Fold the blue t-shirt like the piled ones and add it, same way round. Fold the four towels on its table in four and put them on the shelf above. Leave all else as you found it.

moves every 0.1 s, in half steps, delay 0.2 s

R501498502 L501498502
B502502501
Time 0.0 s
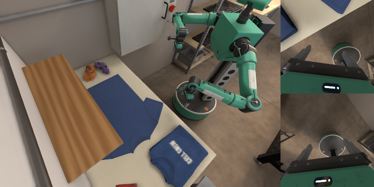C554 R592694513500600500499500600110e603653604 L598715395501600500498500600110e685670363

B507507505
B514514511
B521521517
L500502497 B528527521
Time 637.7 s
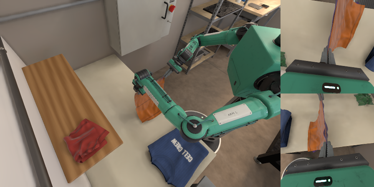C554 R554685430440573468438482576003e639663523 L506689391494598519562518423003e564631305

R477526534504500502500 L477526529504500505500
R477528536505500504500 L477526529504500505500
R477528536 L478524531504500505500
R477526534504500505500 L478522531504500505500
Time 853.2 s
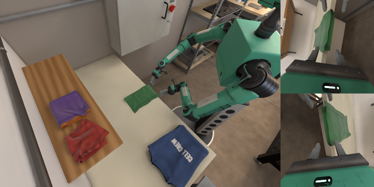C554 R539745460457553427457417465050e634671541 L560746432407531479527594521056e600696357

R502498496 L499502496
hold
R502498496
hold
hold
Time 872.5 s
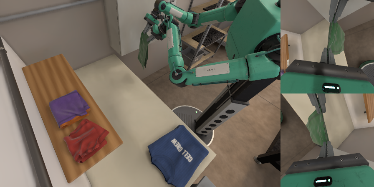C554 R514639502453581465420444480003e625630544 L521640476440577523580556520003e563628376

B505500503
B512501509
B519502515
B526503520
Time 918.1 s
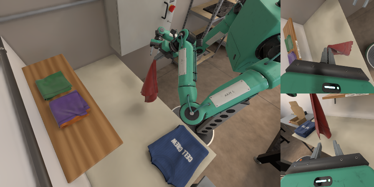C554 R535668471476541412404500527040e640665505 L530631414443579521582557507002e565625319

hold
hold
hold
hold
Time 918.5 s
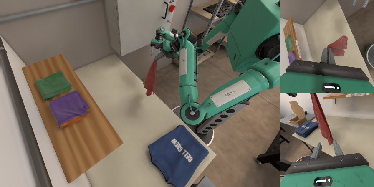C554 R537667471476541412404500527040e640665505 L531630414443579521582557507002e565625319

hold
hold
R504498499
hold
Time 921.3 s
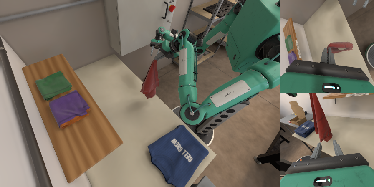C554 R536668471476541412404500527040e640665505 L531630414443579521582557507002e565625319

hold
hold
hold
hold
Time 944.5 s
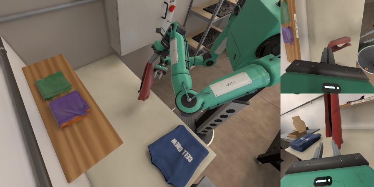C554 R543694432465506407406500535030e654672472 L522631405450586490577550540002e556609322

hold
hold
hold
hold
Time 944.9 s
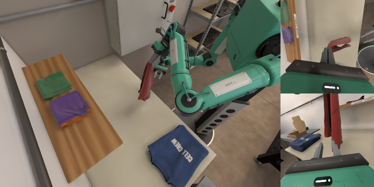C554 R543694432465506407406500535030e654672472 L522631405450586490577550540002e556609322

hold
hold
hold
hold
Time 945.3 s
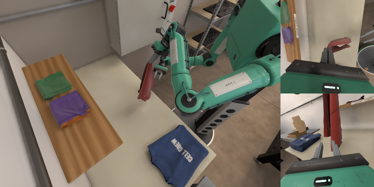C554 R543694432465506407406500535030e654672472 L522631405450586490577550540002e556609322

hold
hold
hold
hold
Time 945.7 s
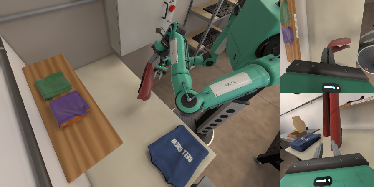C554 R543694432465506407406500535030e654672472 L522631405450586490577550540002e556609322

hold
hold
hold
hold
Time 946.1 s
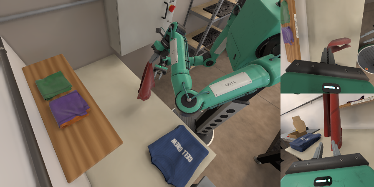C554 R543694432465506407406500535030e654672472 L522631405450586490577550540002e556609322

hold
hold
hold
hold
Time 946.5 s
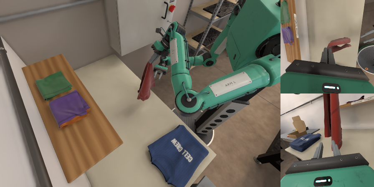C554 R543694432465506407406500535030e654672472 L522631405450586490577550540002e556609322

hold
hold
hold
hold
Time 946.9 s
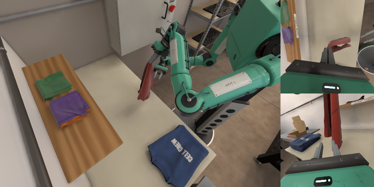C554 R543694432465506407406500535030e654672472 L522631405450586490577550540002e556609322

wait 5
R502498499 L503498500500498500500
R503496498502506499500 L503498500500494500500e494488502
R502494496502510499500 L500498500502492499500e493484500
R504494495502512499500 L500498500502490499500e493484500
R502494496503514498500 L500498500502490499500
R502496496503514498500 L501498502502490499500e494484505
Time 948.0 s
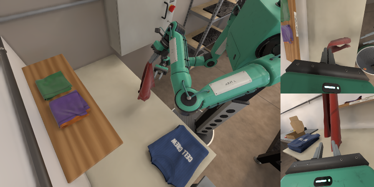C554 R543694431460508409409500541030e657673470 L522631405451586488575549544002e555606323

R501496494502512499500 L501498502502490499500e492480503
R501494494502512499500 L500498500502490499500e492480503
R501496494503512498500 L500500500502490499500e494484502
R499494496504512499500 L500498500502490499500
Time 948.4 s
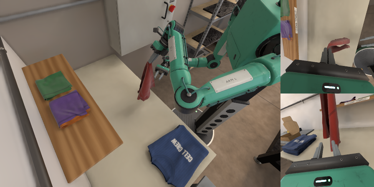C554 R543693430451510413413501549030e662673466 L521631406453587485572548550002e553603323

R501496494502512499500 L500498500502490499500e495486504
R501496494502512499500 L500498500502490499500e494482502
R499494496503514498500 L500498500503490500500e494480502
R499494496503514498500 L501498502503490500500e494484502
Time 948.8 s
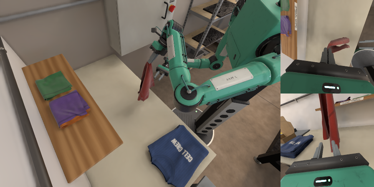C554 R542692429444513418418501557030e665673462 L521631405455588483568546556002e552600324

R501496494502512499503 L501498502502490499500e494482505
R499496496503512500500 L501498502502490499500
R499496496503512498500e512496489 L500498500502490499500e497484502
R498496494503512498500e513498498 L500498500502490499500e496482501
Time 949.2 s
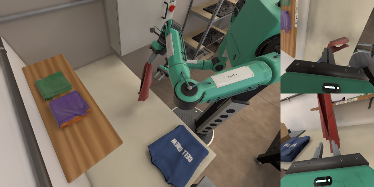C554 R542692428436515424423500564033e669672458 L520631405456588481564545562002e551596325

R498494494502512499500e513500501 L500496500503492500500e496482501
hold
L503498500500498500500
hold
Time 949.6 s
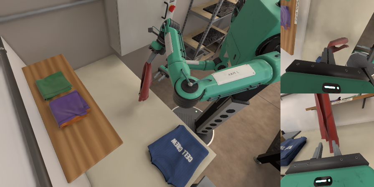C554 R541691426431517430428500570033e672672457 L520631405458588480561544566002e550593325

hold
hold
hold
hold
hold
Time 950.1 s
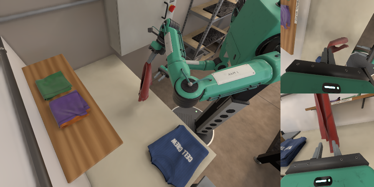C554 R541691426431517429428500570033e672672457 L520631405458588479561544566002e550593325

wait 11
R494500492502504499500
R487502485502506499497
R483502480502506499500e484500495
R483502480503504498500e484500505
R483502483503504498500e485500506
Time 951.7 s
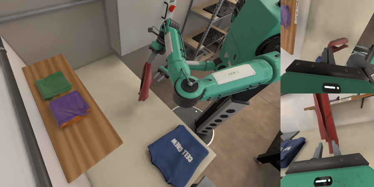C554 R539692424429518431430500572030e670672455 L520631405458588479560544566002e550593325

R483502483503504498500e482502503
R483502483502504499500e480502500
R483504483500502500497
R481504484
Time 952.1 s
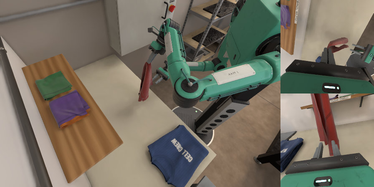C554 R535693421428521434432500574030e668672456 L520631405458588479561544566002e550593325

R481504484e473500510
R481504484e474502519
R485504486e475502516
R491500491
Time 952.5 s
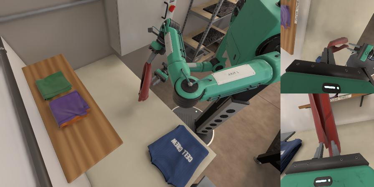C554 R530694416427521434433500574027e663672457 L520631405458588480561544566002e550593325

hold
hold
hold
R502498503500500500493
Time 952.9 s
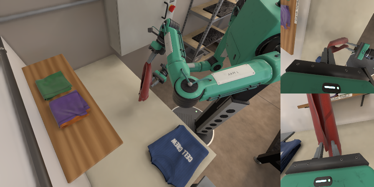C554 R528694415427521435433500574027e661672458 L520631405458588479561544566002e550593325

R501498502500500500486
hold
R503498500500498500495
hold
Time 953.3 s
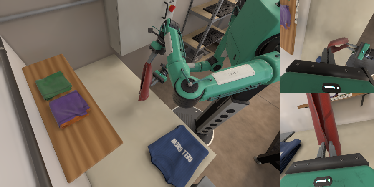C554 R528694415427521435433500574013e661672458 L520631405458588479561544566002e550593325

R501498502500500500495
hold
hold
R503498500
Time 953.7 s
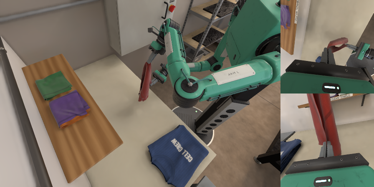C554 R528694415428521434433500574002e661672458 L520631405458588479561544566002e550593325

hold
hold
hold
hold
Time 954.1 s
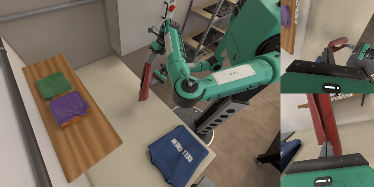C554 R528694415428521434433500574002e661672458 L520631405458588479561544566002e550593325

hold
R508496504503500498500 L499500496505490496500e499488496
R515494507506502495500 L496502491510480493500e499478491
R517494507507502493500 L493504487512476489500e498470487
R518492504507502493500 L494504485512474489500e499474486
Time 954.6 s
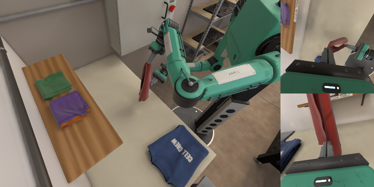C554 R529694415428524435433499574002e662672458 L519631404462590480557540572002e550591324

R516488505508504494500 L494502485510476490500e501476484
R519488506508504494500e513498493 L497504485510476490500e501476484
R521490505507502493500e513502501 L497504485511476492500e504488485
R519486506507502493500e510502503 L497504485511476492500
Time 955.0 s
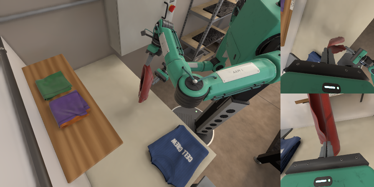C554 R533692416428532438435499576002e666672456 L517633401473594481545530584002e550585320

R519484506507502493500e510500503 L497502485510476490500
R522484504507502493500e511500502 L495504484510476490500
R522484504509502491500e511500495 L497506482510476490500
R524484505509502491500e509498489 L498506484510476490500
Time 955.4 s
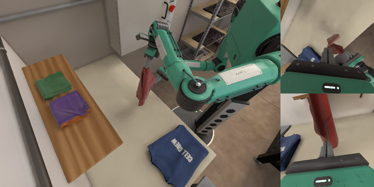C554 R536690417429538441436498577002e668672456 L516634398481597484532522592002e551586318

R525480504511502492500e507500500 L497504482511476492500
R527478503511500492500e507502513 L499504481511476492500
R530474503510500490500e506500505 L500506480510476490500
R531474505510502490500e506498491 L499506481510476490500
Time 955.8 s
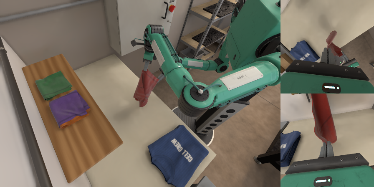C554 R542686418431548446436496577002e672672456 L515636393491599490514511598002e554589312

R530472503510502490500e505498486 L499506481510476490500
R530468501510500490500e500500500 L499506478510476490500
R532466499510500490500e495502516 L501504477511476492500
R529466499511500492500e491502509 L502506479511476492500
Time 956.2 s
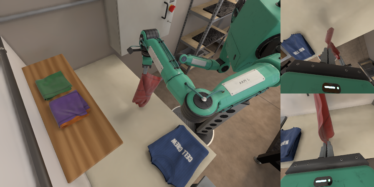C554 R548680418435557450437495577002e674671455 L514637388500600497497503600002e556591308

R528464497511500492500e489500491 L503506480510476490500
R525462494510500490500e484498485 L500504480510476490500
R524458492512502489500e474500499 L502504479510476490500
R521454492513502491500e464502511 L502504479510476490500
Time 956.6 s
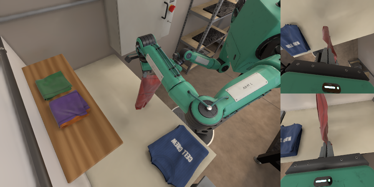C554 R553673417439565456437493577002e673672455 L514639383507600506479496598002e560594302

R523450494513500491500e455504513 L502504479510476490500
R524446492512500489500e444504518 L505502479511474492500
R525442490512502489500e440498506 L505502479511476492500
R522440489513502491500e432496505 L505502479510478490500
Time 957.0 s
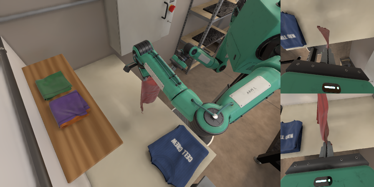C554 R558662415444574463437490577002e665672457 L514640378512598516460490591002e564596296

R521438488511502492500e423494506 L506502478510478490500
R521438488511500492500e414490510 L505502479509478491500e519516479
R518436487510500490500e405482515 L506502481509478491500e520516480
R516442488510500490500e403478516 L507502483508480494500e519512482
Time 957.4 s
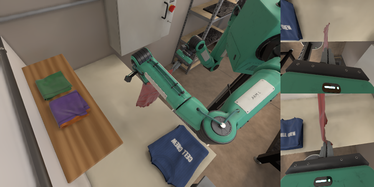C554 R562650413448580471437487577002e650671459 L514641373515596525445487582002e568598291

R511464495e437484511 L506500491505488496500
R506486498502500499500
hold
hold
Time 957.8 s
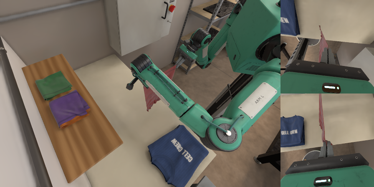C554 R564642411451584475437486576002e637668461 L515642371516594530437486576002e571599288

hold
hold
hold
R501498502
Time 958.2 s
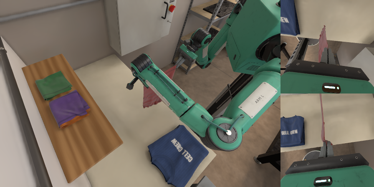C554 R564642411451584475437486576002e637668461 L515642371516594530437486576002e571599288

hold
R502498503
hold
hold
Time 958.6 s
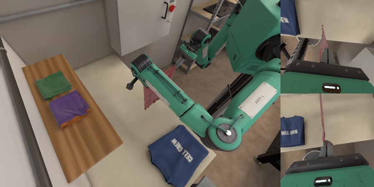C554 R564642411451584475437486576002e637668461 L515642371516594530437486576002e571599288

hold
hold
hold
hold
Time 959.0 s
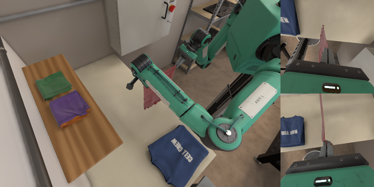C554 R564642411451584475437486576002e637668461 L515642371516594530437486576002e571599288

hold
hold
hold
hold
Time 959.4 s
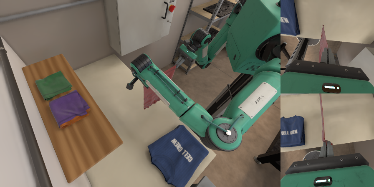C554 R564642411451584475437486576002e637668461 L515642371516594530437486576002e571599288

hold
hold
hold
hold
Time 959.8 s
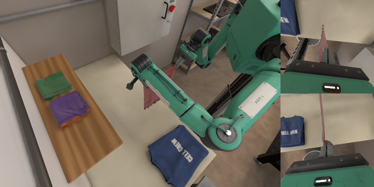C554 R564642411451584475437486576002e637668461 L515642371516594530437486576002e571599288

hold
hold
hold
hold
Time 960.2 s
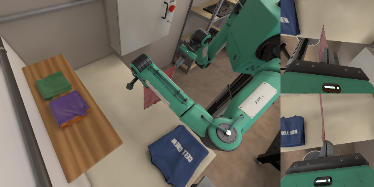C554 R564642411451584475437486576002e637668461 L515642371516594530437486576002e571599288

hold
hold
hold
hold
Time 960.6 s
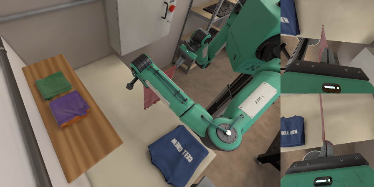C554 R564642411451584475437486576002e637668461 L515642371516594530437486576002e571599288

hold
hold
R504506502e497506500 L503504500e497506502
R504520502e497520500 L503518500e497520502
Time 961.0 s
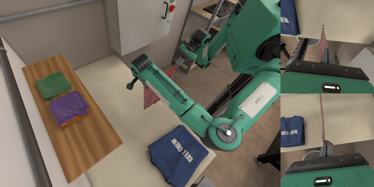C554 R564642411451584475437486576002e637668461 L515642371516594530437486576002e571599288

R502536503e497536500 L501534502e498538504
R501546502e498544501 L502546503e498548504
R501550502e501546502 L502550503e500548503
R504546502e498544501 L504544502e500546503
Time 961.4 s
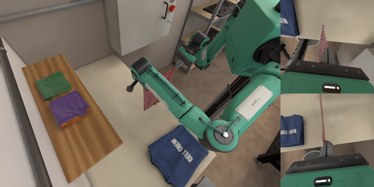C554 R564649411451584475437486576002e637675461 L515649371516594530437486576002e571606288

R504534502e492540496 L503532500e497542502
R504516502e489524495 L504516502e497526502
Re493506497
hold
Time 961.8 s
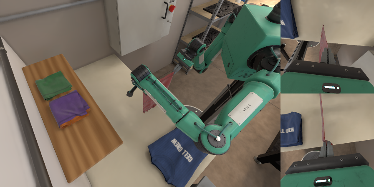C554 R564657411451584475437486576002e637683461 L515657371516594530437486576002e571614288

hold
hold
hold
hold
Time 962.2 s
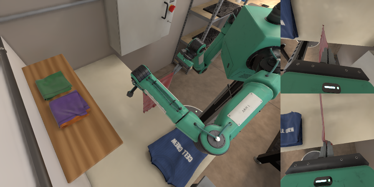C554 R564657411451584475437486576002e637683461 L515656371515594530437486576002e571614288

hold
R501520502503500498500 L500518500
R500542503507502493500 L497540500
R495550506507502490500 L495550504498500501500
